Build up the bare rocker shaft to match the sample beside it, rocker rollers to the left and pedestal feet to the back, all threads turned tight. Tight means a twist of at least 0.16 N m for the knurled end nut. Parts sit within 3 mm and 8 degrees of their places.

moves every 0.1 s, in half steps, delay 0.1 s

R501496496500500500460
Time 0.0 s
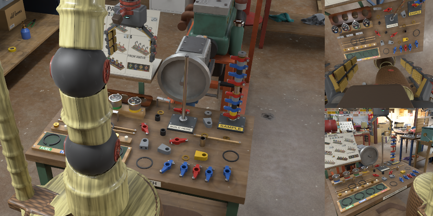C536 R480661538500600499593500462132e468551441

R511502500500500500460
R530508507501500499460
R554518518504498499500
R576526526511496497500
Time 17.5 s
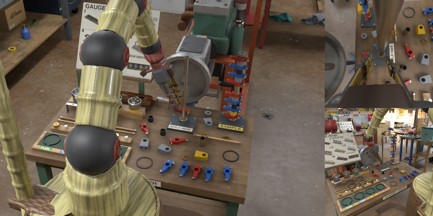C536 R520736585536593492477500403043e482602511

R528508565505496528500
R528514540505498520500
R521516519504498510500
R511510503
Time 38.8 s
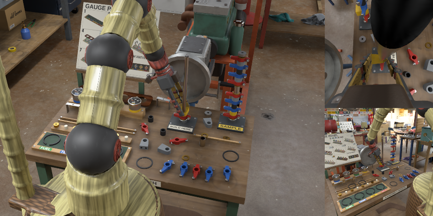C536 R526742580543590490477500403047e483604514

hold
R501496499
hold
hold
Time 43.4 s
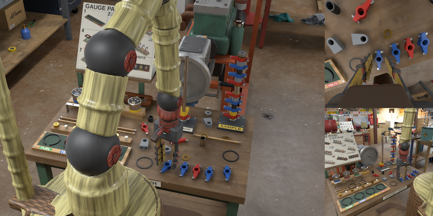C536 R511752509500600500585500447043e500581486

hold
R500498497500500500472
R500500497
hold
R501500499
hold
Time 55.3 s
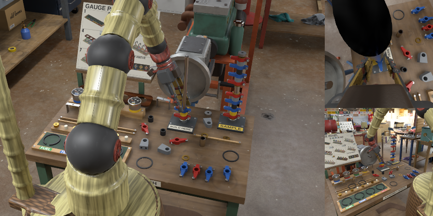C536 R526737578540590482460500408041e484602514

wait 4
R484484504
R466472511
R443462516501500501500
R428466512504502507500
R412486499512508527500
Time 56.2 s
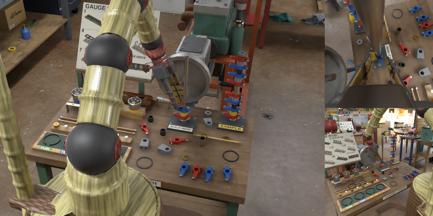C536 R517732580540590483460500408041e478598513

R407510485521512547500
R417532478525512554500
R431540484525508548500
R452540491517506531500
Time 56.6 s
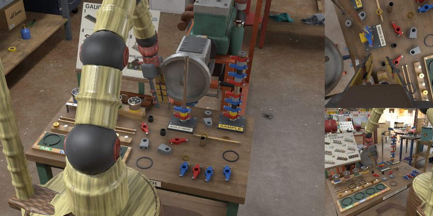C536 R499735578511599494453500411041e480592507

R472530500508502517500
R486518500
hold
hold
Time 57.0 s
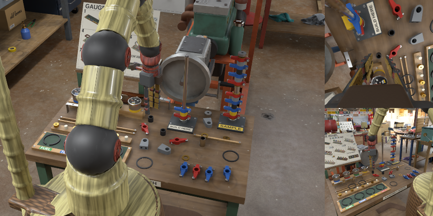C536 R493741578500600499452500412041e481593508

hold
hold
hold
R501498499
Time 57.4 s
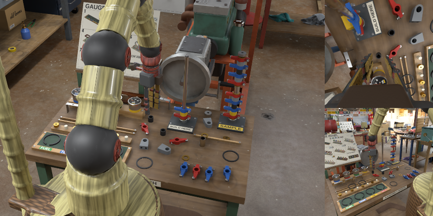C536 R494741578500600500452500412041e481593508

R501498499
hold
hold
R500508497501500499492
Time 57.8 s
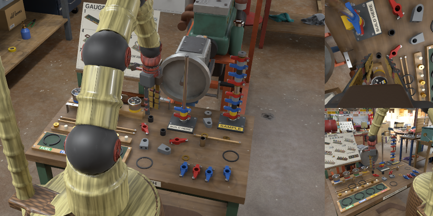C536 R494741578500600500452500412041e481594508

R499520499
R497532497500500500500
R499536501
R499534499
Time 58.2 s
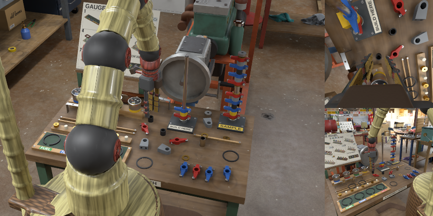C536 R493747578500600500452500412035e481598510

R500524497
R501512496
R501504496
hold
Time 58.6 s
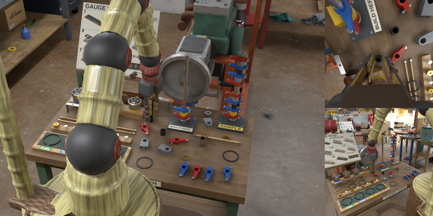C536 R493751578500600500452500412033e482600512

hold
R501498499500500500479
R501500499
hold
R500498497
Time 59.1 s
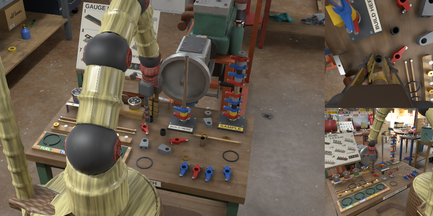C536 R493752578500600500452500412029e482601512

R500498497
hold
hold
hold
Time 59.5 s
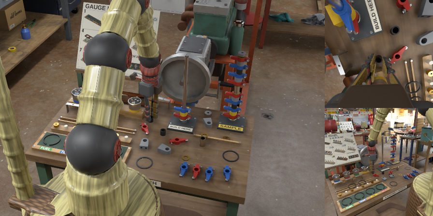C536 R493752578500600500452500412021e482601512

hold
R501478499
R501454499
R501420499
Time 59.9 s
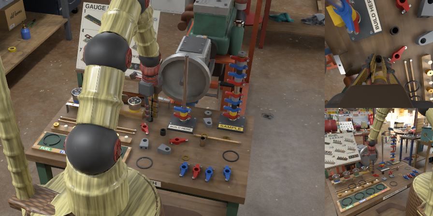C536 R493748579500600500452500412020e481598511

R503400494500498500500
R513380499500492500500
R524370499499488501500
R545370500499486501500
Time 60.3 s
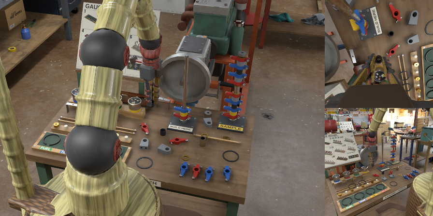C536 R495726579500600501457501410020e481585501

R561376502499486501500
R565378503497484500500
R559376506499484499500
R549372508499484499500
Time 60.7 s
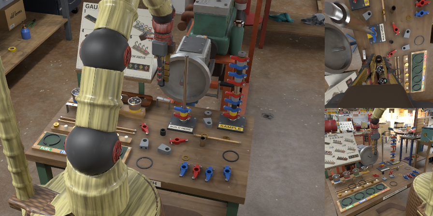C536 R507701580500600500467500406020e484576492

R544368505500484500500
R547374499500488500500
R552384493500492500500
R557412486
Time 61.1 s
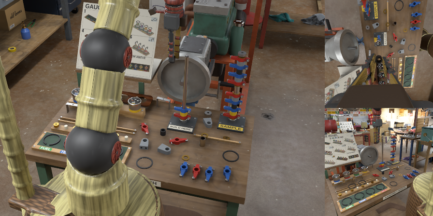C536 R517675580500600501475501403020e486570485

R558440482499496499500
R548472481
R537488483500500500500
R520498486
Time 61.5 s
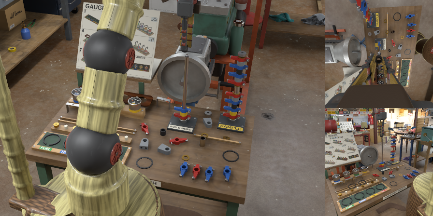C536 R527668577500600500477500403020e490568482

hold
hold
hold
R500504500
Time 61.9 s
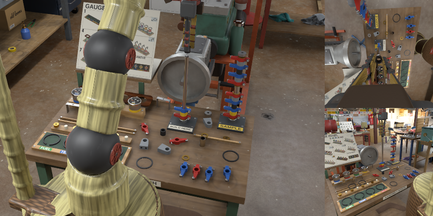C536 R528668577500600500476500403020e490568482

R501512501
R500518500
R501518499
R500518497
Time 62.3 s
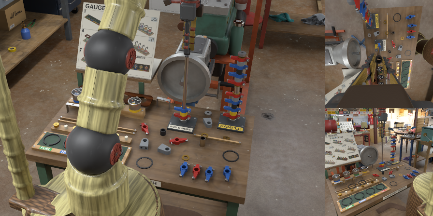C536 R528672577500600500476500403020e490569483

R501522496
R500540497500500497500
R500564497500500494500
R499566499496500484500
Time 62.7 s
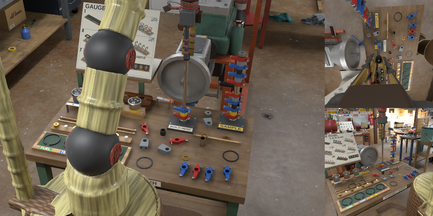C536 R528682577503600499476500403020e491572486

R496558499493500470500
R493554499492500463500
R493554499492500463500
R493556499492500466500
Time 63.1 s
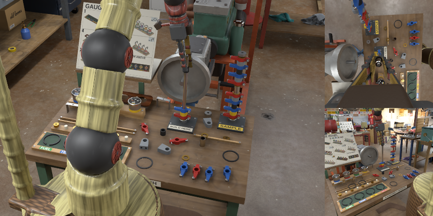C536 R526692577525597494476500403021e485575491

R496564499493500467500
R497582497495500474500
R497596497497500486500
R500606497
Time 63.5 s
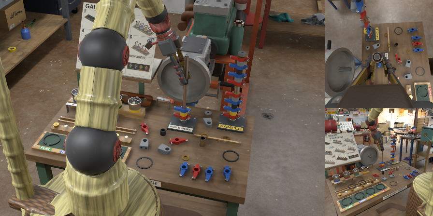C536 R526709577542590489476500403021e481584500

R501604496
R501588496
R500572497
R500550497
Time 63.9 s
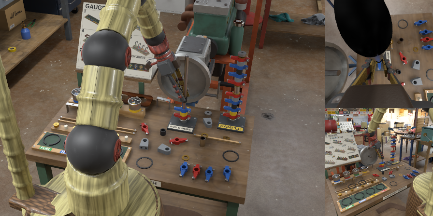C536 R526729577542590489476500403021e482594508

R500532497
R500514497
hold
hold
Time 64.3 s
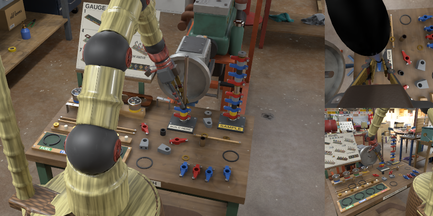C536 R526733577542590490476500403021e482597509

hold
R501496496500500500521
hold
hold
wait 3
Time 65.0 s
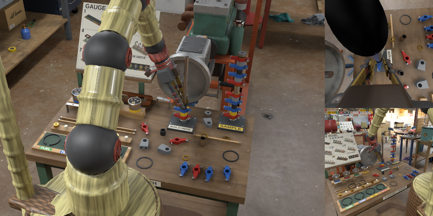C536 R526733577542590490476500403034e482597509

hold
hold
R492490500
R477480503
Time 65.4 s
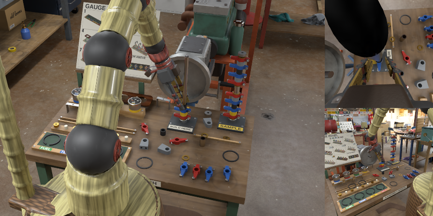C536 R525733577542590490476500403042e482597509

R463470500
R455466488
R458472463500496503500
R467482426501490510500
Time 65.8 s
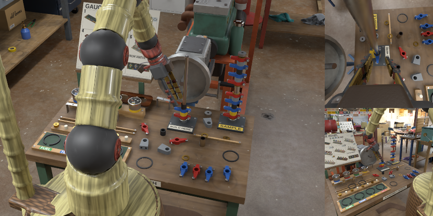C536 R517728575542590490477500403042e477591506

R483492399504478521500
R503498388504462533500
R518502393501452538500
R528504411497450537500
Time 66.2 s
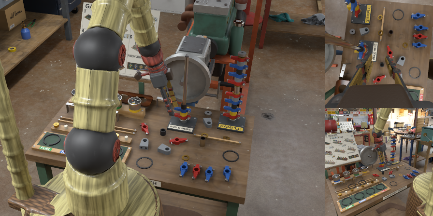C536 R515727554525597500501500400042e483578490

R532504432494450531500
R535506438493450527500
R545506431493442521500
R559504420493430515500
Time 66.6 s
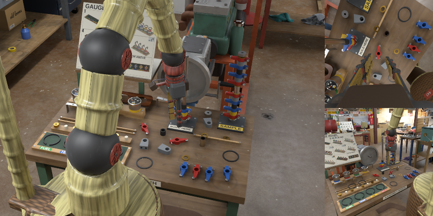C536 R522729540505600502538500407042e494574482

R572504413493420510500
R582504412496414504500
R587506415497412500500
R591508416499412499500
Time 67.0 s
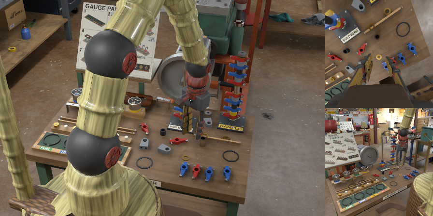C536 R538730523499600500583501444042e505573475

R596510420500420497500
R598514423500434497500
R587522434497454497500
R568532450497472497500
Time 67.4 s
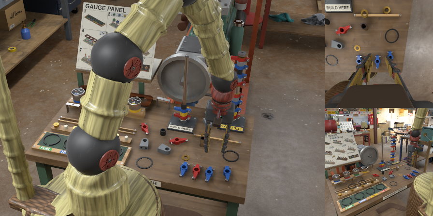C536 R557734507499600501599501488042e517576468

R547536468499486499500
R529530478500494497500
R516518487
hold
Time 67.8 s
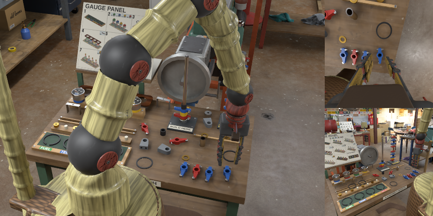C536 R565741502499600501600501494042e523581467

R499498499
hold
hold
hold
hold
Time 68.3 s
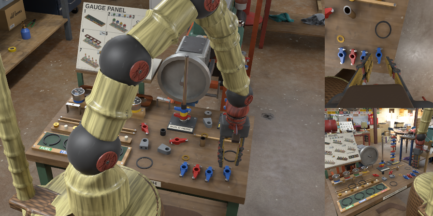C536 R565741502500600500600500494042e524581467

R496496501
hold
hold
hold
R499514499
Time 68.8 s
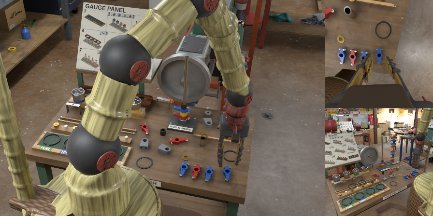C536 R565741502500600500600500494042e523581468

R497530500500502500500
R497542500
R499540501
R499530499
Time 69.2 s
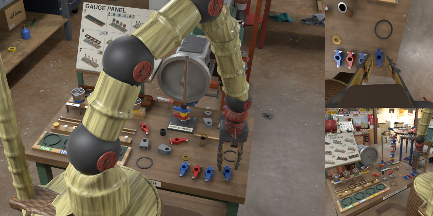C536 R565749502499600500600501493042e527587471

R499516499
hold
hold
R497496500
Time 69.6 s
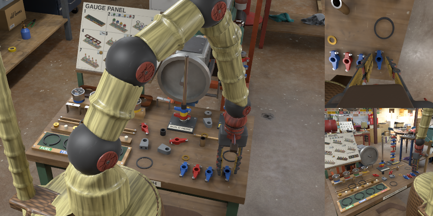C536 R565751502500600500600500493042e528588472

hold
R499498499500500500473
hold
R499498499
R497498500
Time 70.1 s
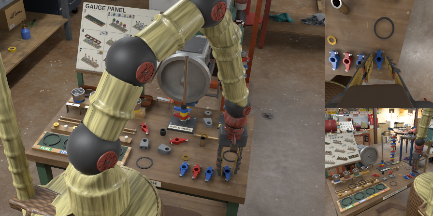C536 R565752502499600500600501493042e528589472

R497500500
hold
hold
hold
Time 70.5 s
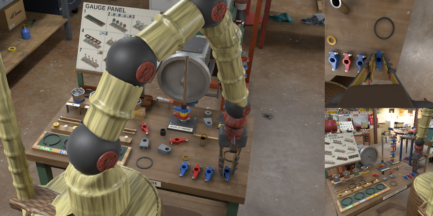C536 R565752502499600500600501493025e529589472

hold
hold
R497478500
R494456506
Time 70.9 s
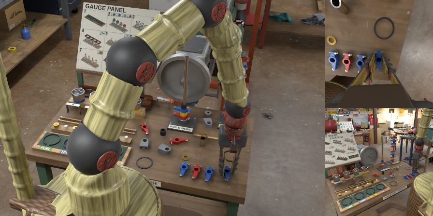C536 R565751502499600500600501493025e528588471

R486430525500506500500
R473418544500512500500
R464406563500526500500
R460402576500540500500
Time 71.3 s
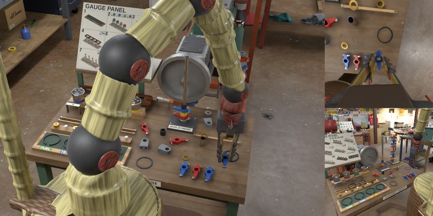C536 R561736511500600500599500484025e518578470

R457400582499556501500
R457402582500566503500
R457404582501574501500
R458404580501578501500
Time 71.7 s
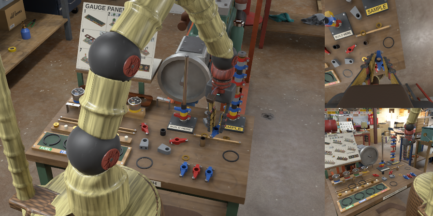C536 R552716528501600500582499443025e506571471

R457402576501580501500
R457400573501580501500
R457398570501580501500
R457396567501578501500
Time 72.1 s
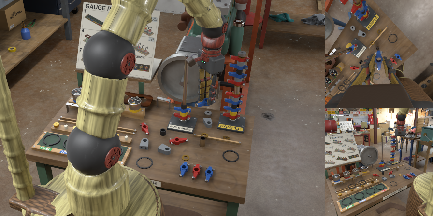C536 R543696543501600500538499408025e497565471

R457396567501574501500
R458398572501570501500
R458410577501558501500
R458424583501544501500
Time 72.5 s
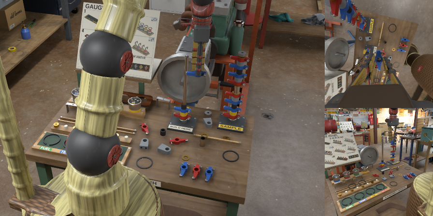C536 R535676559500600500490500400025e491564472

R462446582501528501500
R470466572501514501500
R480484554501506501500
R487494535
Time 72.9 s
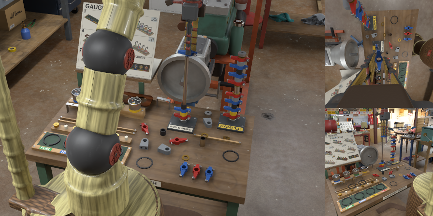C536 R528668574500600499477499403025e490567480

R494496517
hold
hold
hold
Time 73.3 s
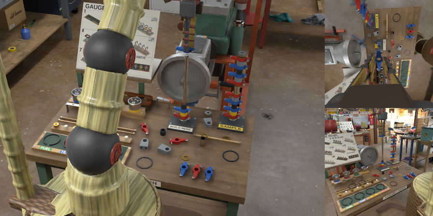C536 R527668577500600500477500403025e490568482

hold
R501498499
R503498497
R504498496
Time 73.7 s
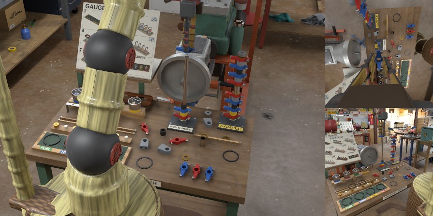C536 R527668577500600500477500403025e490568482

hold
hold
hold
R500504497
R501512499
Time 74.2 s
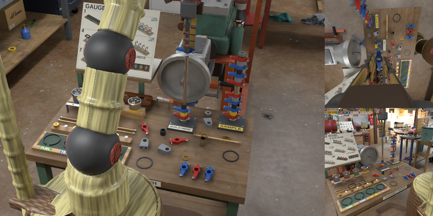C536 R528668577500600500477500403025e490569482

R501518499
R501518499
R500520497
R500526494501498499500
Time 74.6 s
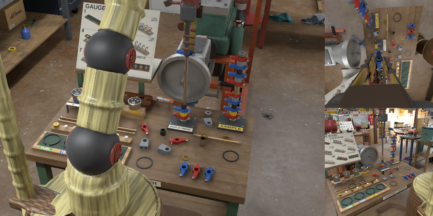C536 R528673577500600500477500403025e491570483

R499544496499498493500
R499562499496500487500
R497568500495500477500
R496560499493500467500
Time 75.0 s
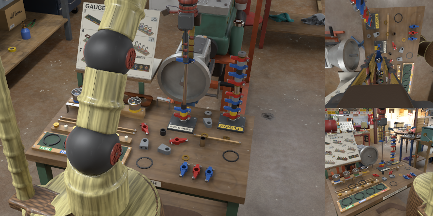C536 R527685577509600497477499403025e489573487

R494554497493500462500
R494556497493500462500
R496570499495500466500
R496582499495500472500
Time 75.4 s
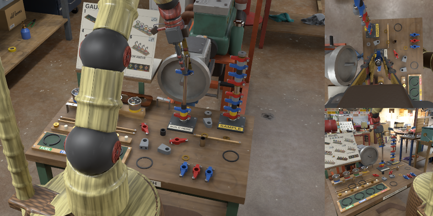C536 R526696577533594492477500403025e482578495

R499594499496500482500
R500602497
R503594497
R503578497
